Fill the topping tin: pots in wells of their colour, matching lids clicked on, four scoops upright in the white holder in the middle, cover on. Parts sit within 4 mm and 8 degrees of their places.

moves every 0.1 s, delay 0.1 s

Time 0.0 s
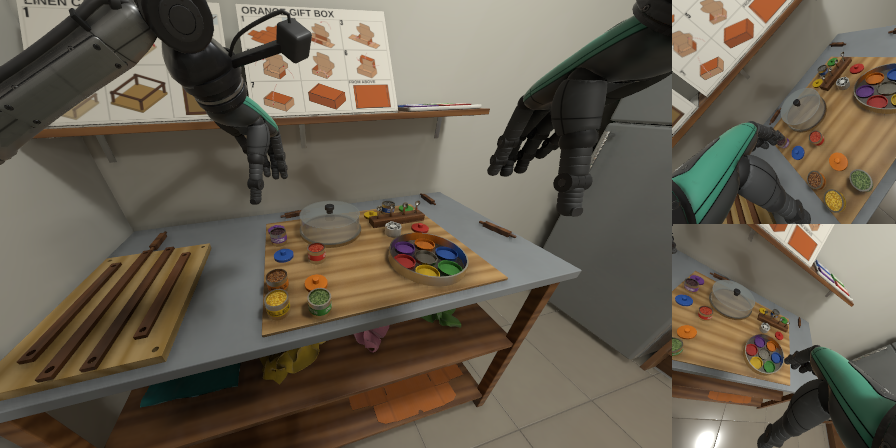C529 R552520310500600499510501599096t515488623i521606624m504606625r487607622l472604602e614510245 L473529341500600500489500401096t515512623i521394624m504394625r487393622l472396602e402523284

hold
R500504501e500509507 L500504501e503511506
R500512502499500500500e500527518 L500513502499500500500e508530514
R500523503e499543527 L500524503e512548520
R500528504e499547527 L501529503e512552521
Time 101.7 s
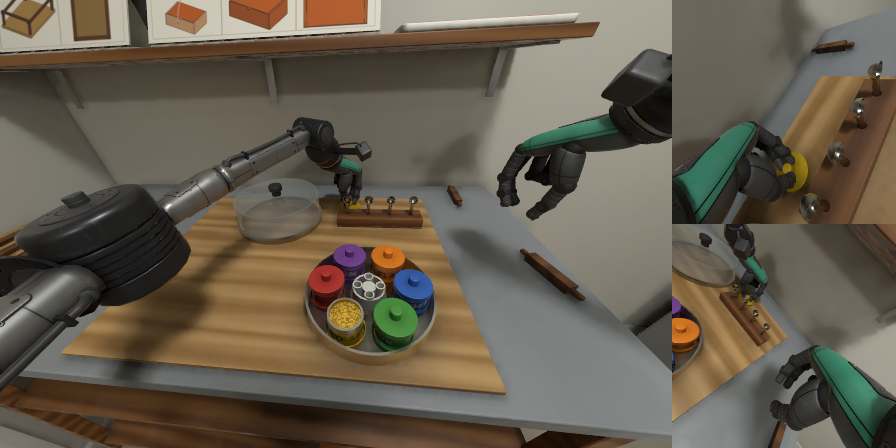C534 R570545325500600500476500597023t515527624i523566625m506566625r490540566l478539560e621533240 L509573383500600501442501419007t515466624i524444626m506444625r491460563l479461556e444534296

L500465495500499500500t501486496r500500497l500500498
L499455489500498500500m500506497r499500497l500500498
L499452480500498500500e485476498
L498456471499498500500r500499498l500499498
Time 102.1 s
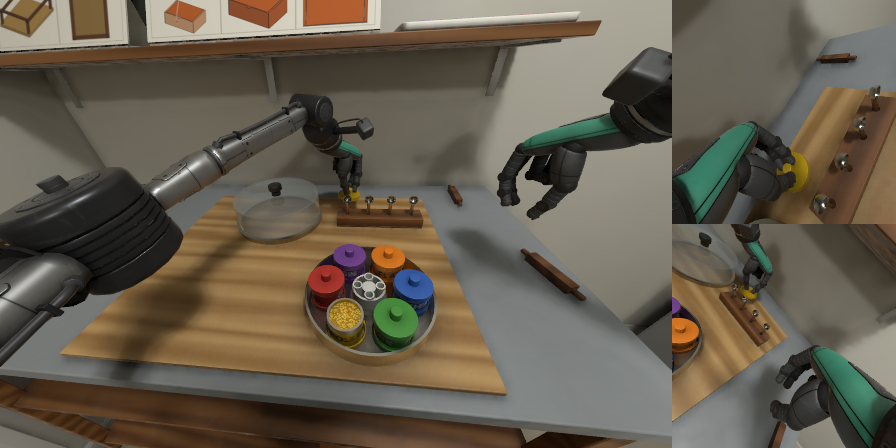C534 R570545325500600500476500597023t515527624i523566625m506566625r490540566l478539560e621533239 L508561381500600501443501418007t515466624i524444626m506443625r490460559l479460554e443528295

L497465462499497500500
L497473455499497500500
L496483449499498500500t502486495r499499499l500499499
L496490446499498500500e465493490
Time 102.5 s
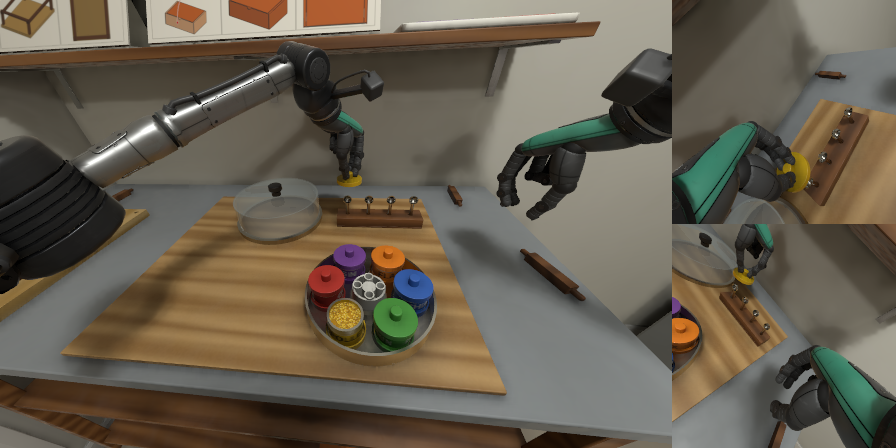C534 R570545325500600500476500597023t515527624i523566625m506566625r490540566l478539560e621533239 L507546366500600501446501416007t515466624i524445626m506443625r491459557l479459552e431521293

L496497446499498501500e468495489
L496502446499498501500r500499499e474496490
L496506446498498500500e474499489
L496509445498497500500
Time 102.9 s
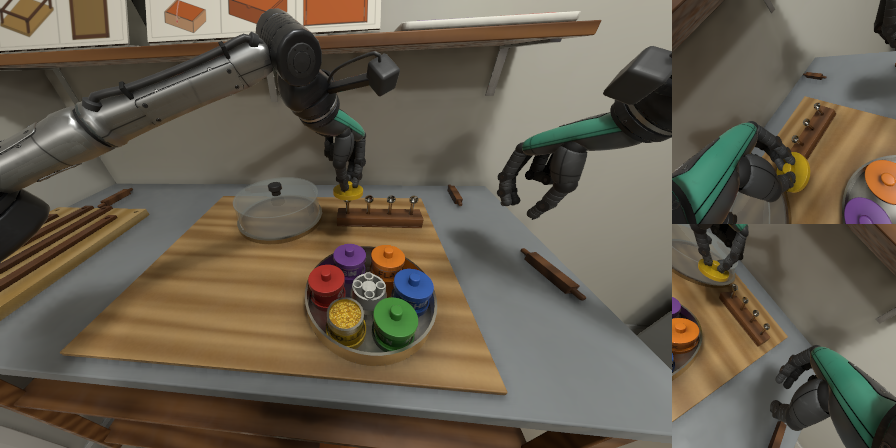C534 R570545325499600500476500597023t515527624i523566625m506566625r490540566l478539560e621533239 L505544342500600501449501414007t515466624i524444626m506443625r490458556l478458551e414519287

L496511446
L497513447499498501500
L497516448499498500500
L497517448499498500500e490499493
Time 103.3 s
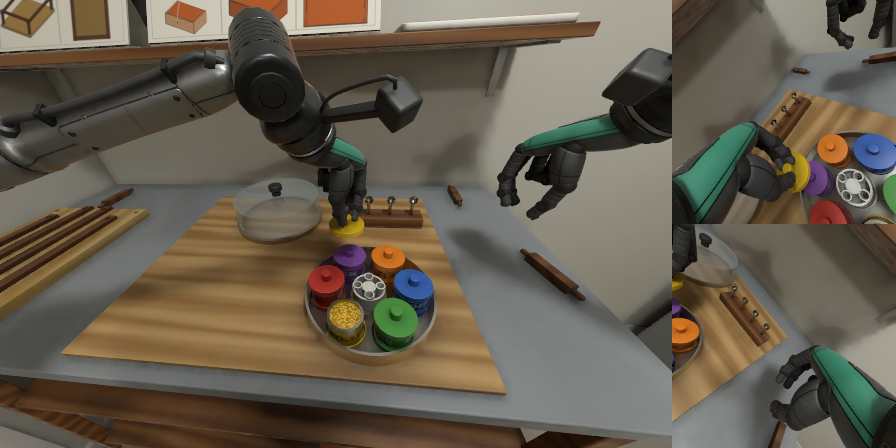C534 R570545325500600500476500597023t515527624i523566625m506566625r490540566l478539560e621533240 L503549320500600501452501412007t515466624i524444626m506443625r490458556l478458551e407521284

L497517450498498500500e491498494
L497517454498498501500
L497515464499498501500
L498511475
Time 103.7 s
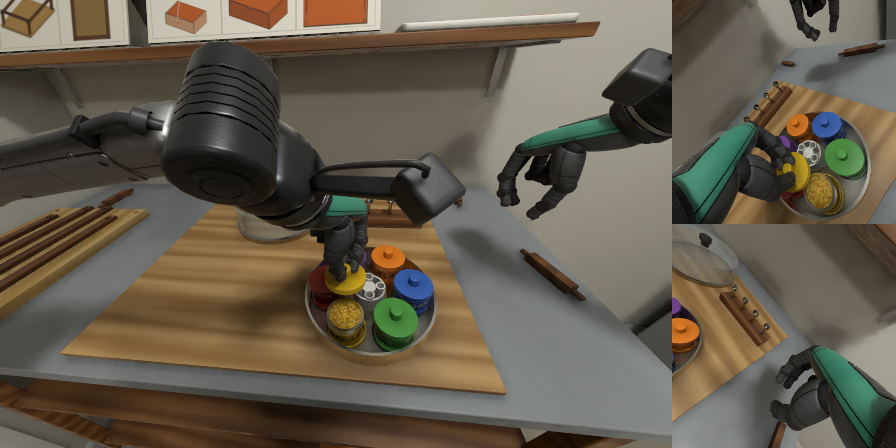C534 R570545325500600500476500597023t515527624i523566625m506566625r490540566l478539560e621533240 L502555302500600500455500411007t515466624i524444626m506443625r490458556l478458551e404520282

L499506487
L500502495499500500500
hold
hold
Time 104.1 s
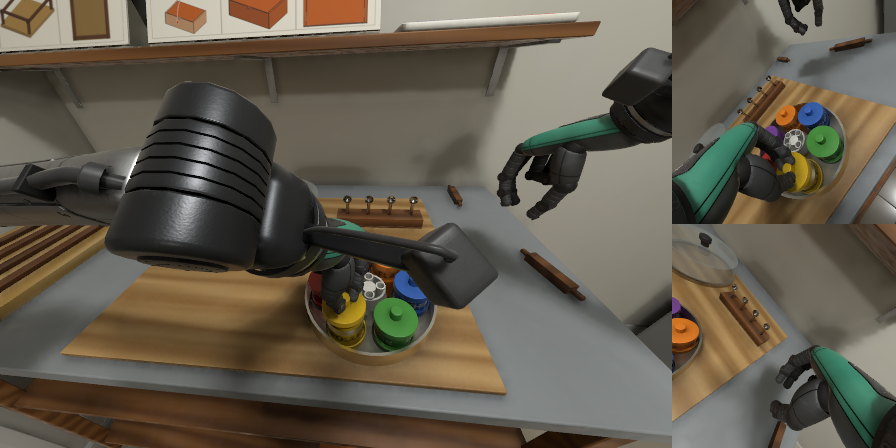C534 R570545325500600500476500597023t515527624i523566625m506566625r490540566l478539560e621533240 L501559295500600500456500410007t515466624i524444626m506443625r490458556l478458551e404521282

L501505501501500499500
L501510501
L500511500501500498500
L500509499
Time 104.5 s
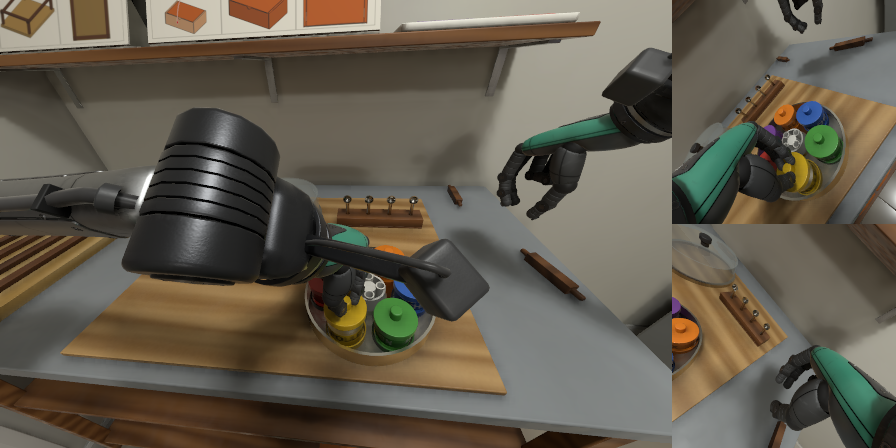C534 R570545325500600500476500597023t515527624i523566625m506566625r490540566l478539560e621533239 L501562296502600501456501410007t515466624i524444626m506443625r490458556l478458551e404522282

L500508499501500499500
L500508500
L500508500
L500512500
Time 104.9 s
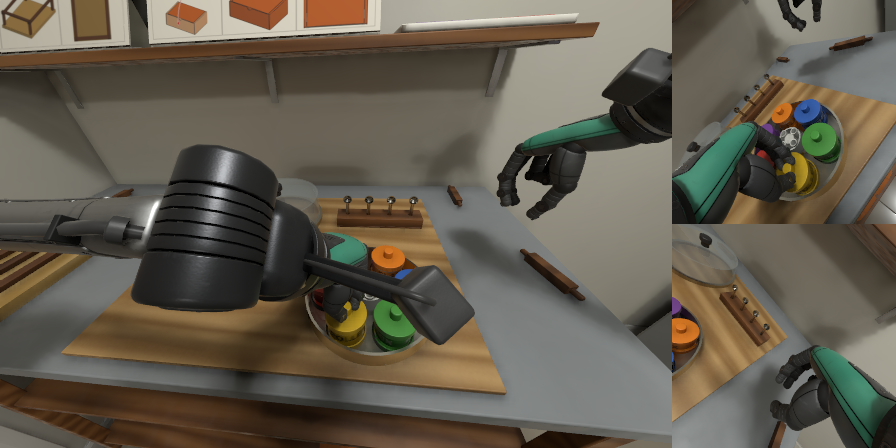C534 R570545325500600500476500597023t515527624i523566625m506566625r490540566l478539560e621533240 L501564296503600502456503410007t515466624i524445626m506444625r490458556l478458551e403524283

L500514500
L500515500499500501500
hold
hold
L500510500e500499500
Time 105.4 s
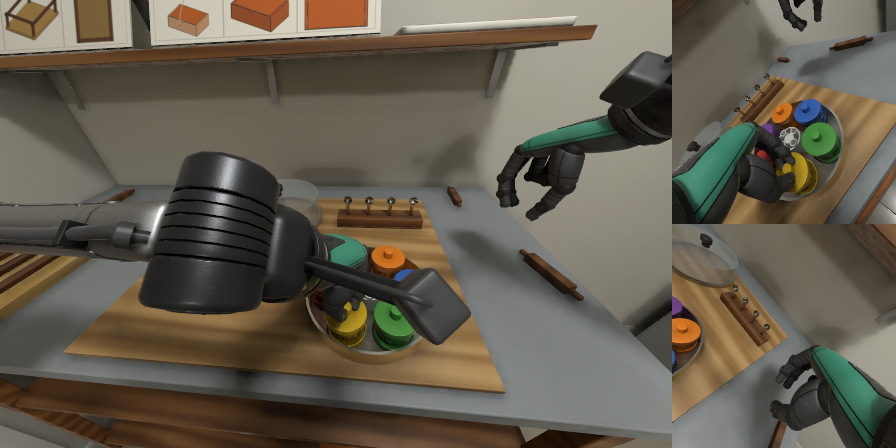C534 R570545325500600500476500597023t515527624i523566625m506566625r490540566l478539560e621533240 L502564296503600502456504410007t514466624i524445626m506444625r490458556l478458551e403524283

L500503500
L500497500
L500492500
L500492499
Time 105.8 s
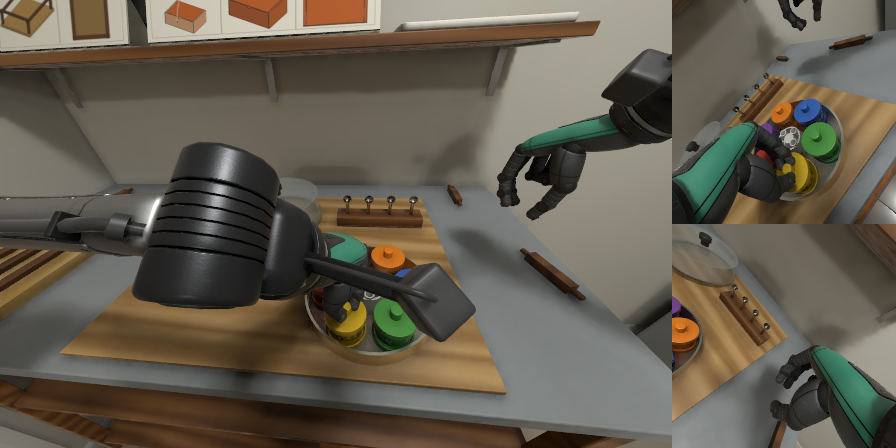C534 R570545325500600500476500597023t515527624i523566625m506566625r490540566l478539560e621533239 L501563295502600501456502410007t515466624i524445626m506444625r490458556l478458551e403522282

L500495499
hold
hold
hold
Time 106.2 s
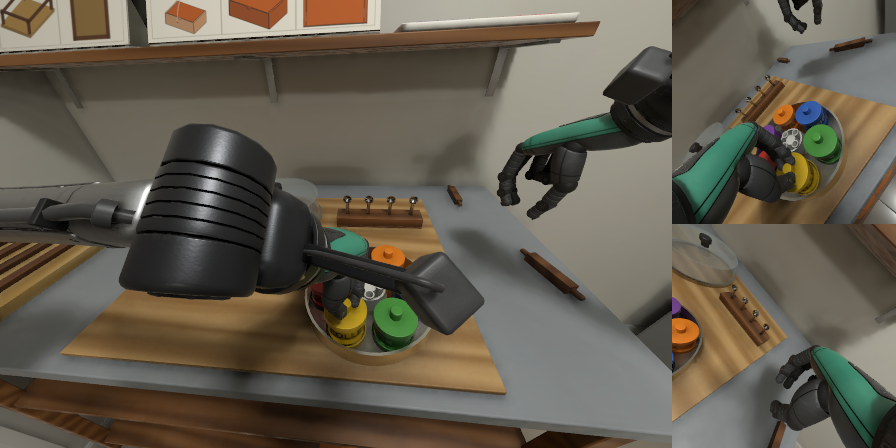C534 R570545325500600500476500597023t515527624i523566625m506566625r490540566l478539560e621533240 L501561296502600502456502410007t515466624i524445626m506444625r490458556l478458551e403522282

hold
R494506498500497499500 L500504500t501493498i499504498m500503498
R487514496500494499500 L500508500t500500499i500501500m500501500
R480522494500491500500 Lt500501500i500499500m500499500
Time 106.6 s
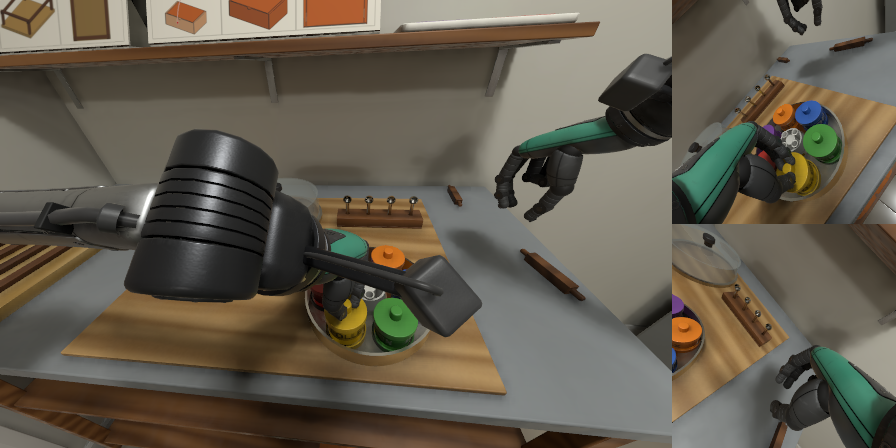C534 R568546325500600500473500596023t515527624i523566625m506566625r490540566l478539560e621533240 L501563296502600502456502410007t515466624i524445626m506443625r490458556l478458551e403522282

R478526493500490500500 Lt500501500i500498500m500498500
R480523493500491500500 L500499500t500501500i500497500m500497500
R485518495500493500500 L500497500t500502500i500497500m500497500
R491510497 L500491501t500508500i500489500m500491500r500500503l501502502
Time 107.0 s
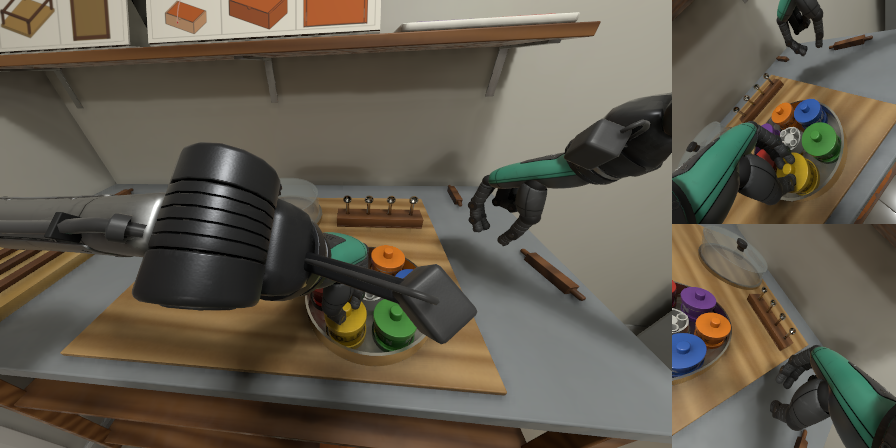C534 R560557322501600500460500592023t515527624i523566625m506566625r490540566l478539560e621537239 L501563296502600502456502410013t514469624i524442626m506441625r490458556l478458551e403523282

L500486504500499500500t501503500i500495500m500496500l501502503
L501484516500497500500t501503500i500494499m500496500r500501503l501502503
L501486530499495500500t501499500r500503504l500501505
L502488544499494500500r500502504e508496504
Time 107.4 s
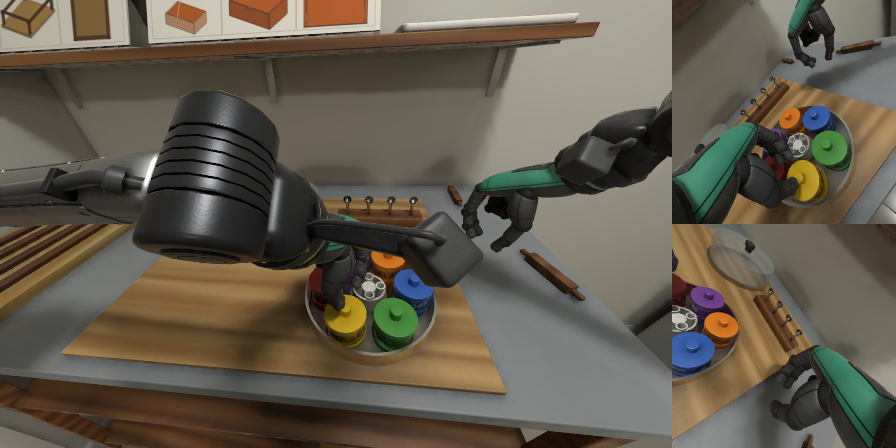C534 R559558322501600500459500591023t515527624i523566625m506566625r490540566l478539560e621537239 L502558300502600502459502409023t515474624i524435625m506435625r490459560l479461554e404521283

L503490552500493500500m500499500r500502503l500501503e511496506
L503492556500492501500i499500500r500500502l500500502e514497508
L502494556500492501500r500500502e519499510
L502495557501492500500e518499509
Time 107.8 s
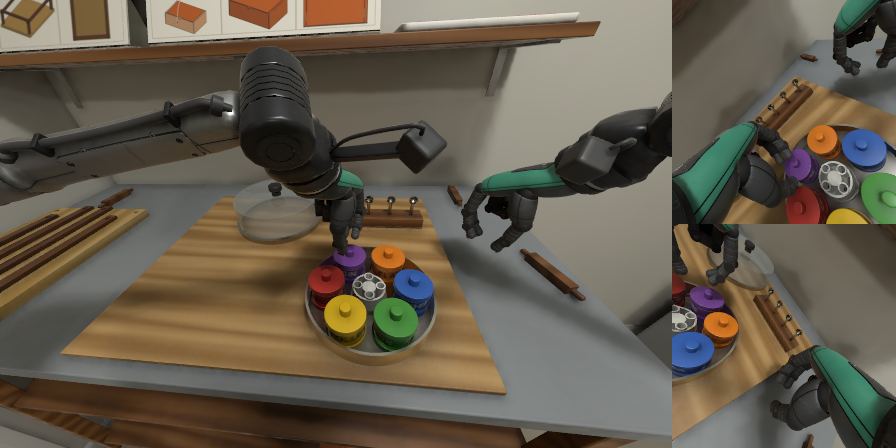C534 R559558322501600500459500591023t515527624i523566625m506566625r490540566l478539560e621537239 L503554325501600500469500405024t515473624i523434625m506434625r490461564l478461559e411520286

L503497557501492500500r500500502l501500501
L503497558501492500500r500499501
L503499557500492500500r500499501
L502501555500492500500e531499510
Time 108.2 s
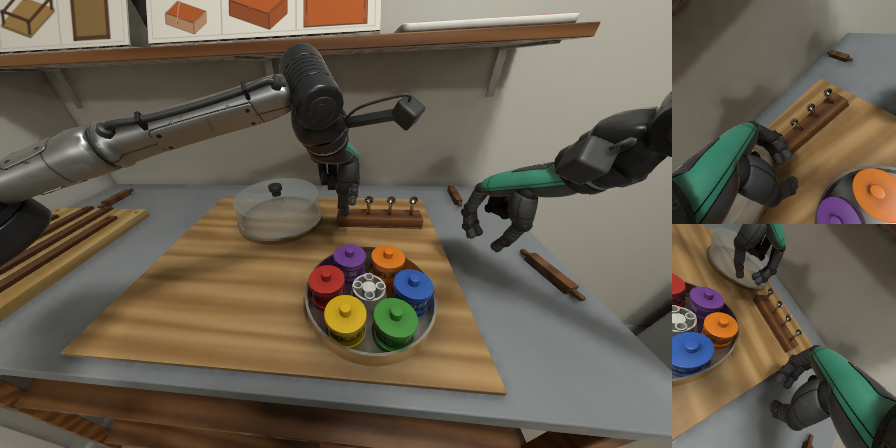C534 R559558322501600500459500591023t515527624i523566625m506566625r490540566l478539560e621537239 L504552345500600500479500402024t515473624i523434625m506434625r490460566l479461560e418520289

L502503551501492500500
L502504540502494500500
L502505528501496500500
L501503515
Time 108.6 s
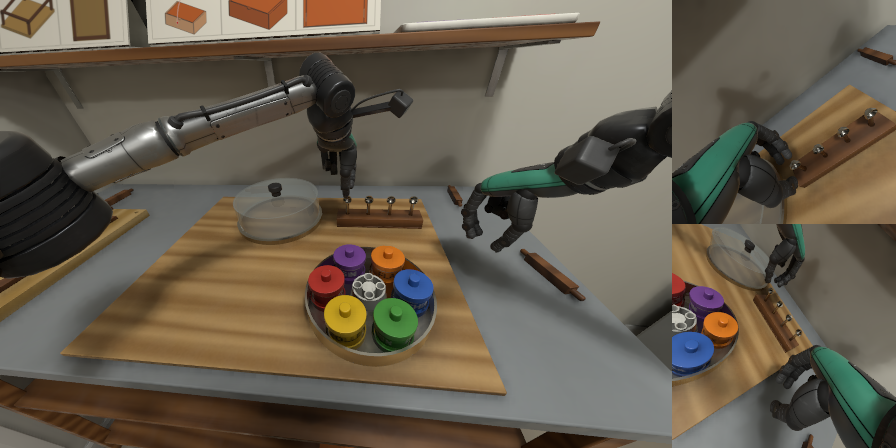C534 R559558322501600500459500591023t515527624i523566625m506566625r490540566l478539560e621537239 L506554365500600499489499401024t515473624i523434625m506434625r490460566l479461560e432521293

L500501505501499500500
hold
hold
L500506499t500496500i500503500m500504500
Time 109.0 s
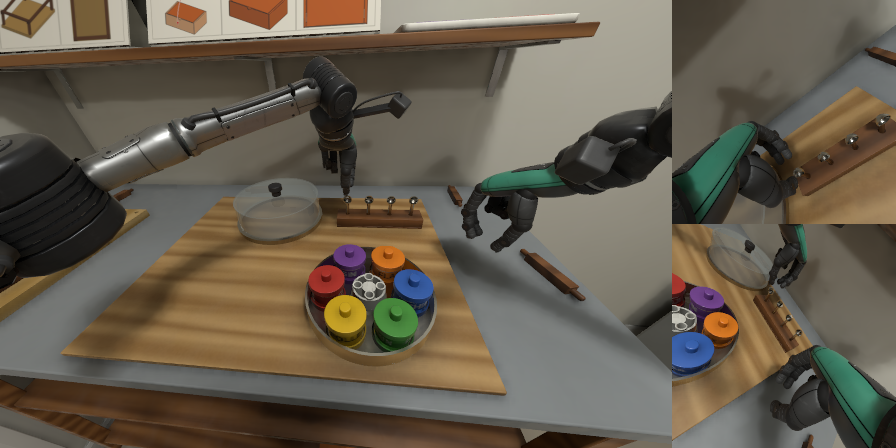C534 R559558322500600500459500591023t515527624i523566625m506566625r490540566l478539560e621537239 L506554367500600500490500401024t515473624i523434625m506434625r490460566l479461560e433521293

L501512499501500500500
L501515500i500503500m500504500
L500512500t500497500i500503500m500504500
L500509499t500497500i500503500m500504500
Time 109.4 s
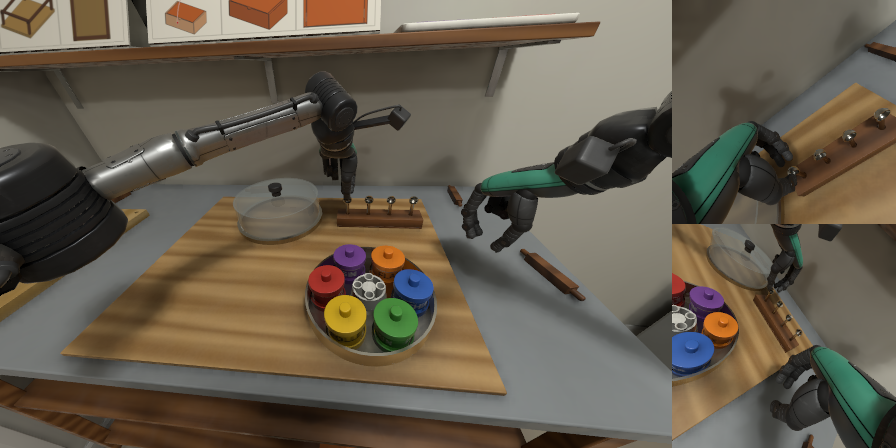C534 R559558322500600500459500591023t515527624i523566625m506566625r490540566l478539560e621537239 L506559367500600501490501401017t515469624i523437625m506438625r490460566l479461560e433523294

L500506499t500497500i500503500m500504500
L500503500500499500500t500497500i500503500m500504500
Lt500497500i500503500m500504500
Lt499497500i500504500m500505500
